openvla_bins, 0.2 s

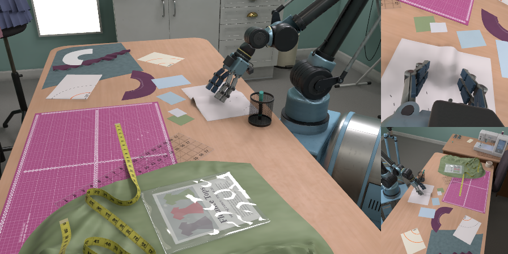R 102 -138 1390, -57 79 23, -32 -47 82, 80. Camera 614, 0 -87 -50

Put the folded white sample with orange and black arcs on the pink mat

128 128 128 128 128 128 179
